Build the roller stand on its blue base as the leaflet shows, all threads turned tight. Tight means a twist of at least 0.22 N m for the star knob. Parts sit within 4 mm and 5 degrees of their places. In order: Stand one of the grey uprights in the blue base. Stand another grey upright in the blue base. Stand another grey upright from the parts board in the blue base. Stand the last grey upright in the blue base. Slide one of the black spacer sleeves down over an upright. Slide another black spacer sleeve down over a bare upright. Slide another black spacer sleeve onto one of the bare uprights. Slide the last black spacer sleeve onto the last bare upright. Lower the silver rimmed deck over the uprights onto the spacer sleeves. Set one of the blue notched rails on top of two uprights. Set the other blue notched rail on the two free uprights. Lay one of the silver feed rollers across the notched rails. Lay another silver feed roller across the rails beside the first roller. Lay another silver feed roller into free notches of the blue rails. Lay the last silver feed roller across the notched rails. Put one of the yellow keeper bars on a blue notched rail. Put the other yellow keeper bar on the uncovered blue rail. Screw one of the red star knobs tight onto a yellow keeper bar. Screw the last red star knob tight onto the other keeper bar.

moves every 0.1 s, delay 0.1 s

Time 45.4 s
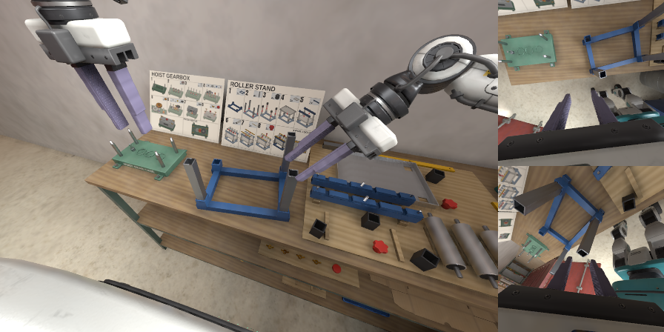C545 R527570316437578496535524410045e614524258 L437549326500600500596500473050e381515287 E515545

R562503492510483493500
R562505492510483492500
R561506492510483492500
R561507493510482492500
R562509493510482491500e509499483
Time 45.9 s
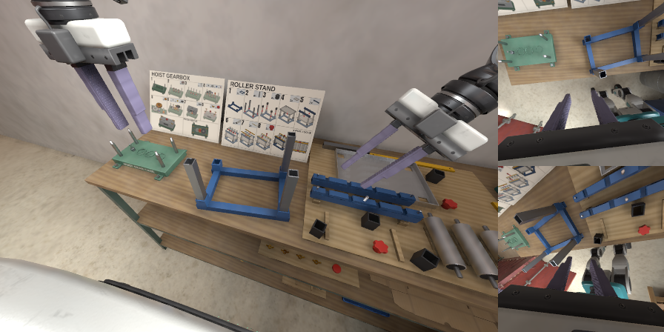C545 R560571311449586494564534431045e622526246 L437549326500600500596500473050e381515287 E515545

R562509493510483490500
R561509491511483490500
R560510490511482490500
R557510490509484491500
R553509490508486492500
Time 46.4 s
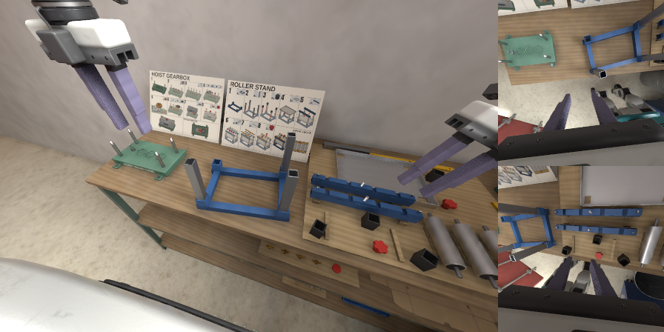C545 R594576307466594498588531464045e627528235 L437549326500600500596500473050e381515287 E515545

R540507492506490494500
R525504494503494496500
R512502497
hold
R500500500500500499500
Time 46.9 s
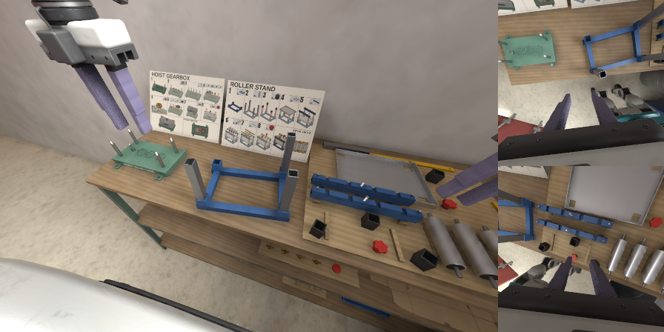C545 R613579303474597502595526481045e630529228 L437549326500600500596500473050e381515287 E515545

hold
hold
B500500497
B500500490
B500500480
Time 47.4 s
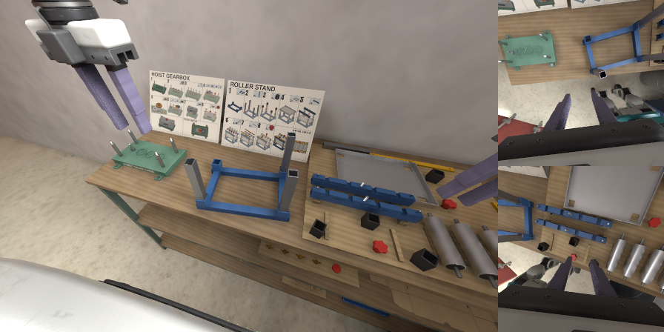C545 R613579303475597502595525481045e630529228 L437549326500600500596500473050e381515287 E515545

B500500471
L501500500 B500500463
R501500499 B500500456
B500500449
L501500500 B500500442
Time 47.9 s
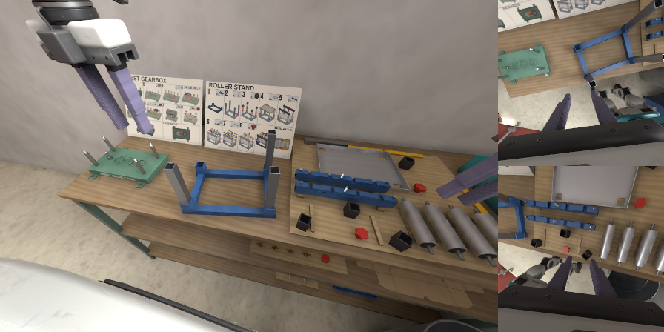C545 R613579302475597502595525481045e630529228 L437550326500600500596500473050e381515288 E515545

B500500436
B500500431
B500500426
L500499500 B500500423
R501500499 B500500421
